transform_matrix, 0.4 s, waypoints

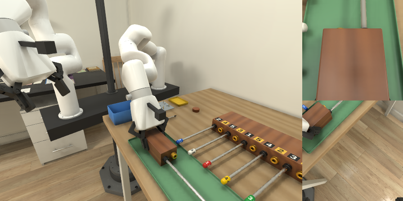R 520 -441 232, 41 26 -88, 53 -85 0, 89. L 619 -191 33, 50 -8 -86, -15 -99 0, 60. Camera 954 -467 371, -72 57 -40, 63 77 -3
right matrix: 0.746 0.529 0.405 0.520 0.462 -0.849 0.258 -0.441 0.480 -0.005 -0.877 0.232; gripper: 0.089
left matrix: 0.854 -0.150 0.498 0.619 -0.128 -0.989 -0.078 -0.191 0.504 0.003 -0.864 0.033; gripper: 0.060

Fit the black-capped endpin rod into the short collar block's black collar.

right matrix: 0.745 0.529 0.405 0.519 0.462 -0.848 0.258 -0.441 0.480 -0.005 -0.877 0.232
left matrix: 0.854 -0.150 0.498 0.620 -0.131 -0.989 -0.073 -0.191 0.503 -0.003 -0.864 0.032; gripper: 0.078
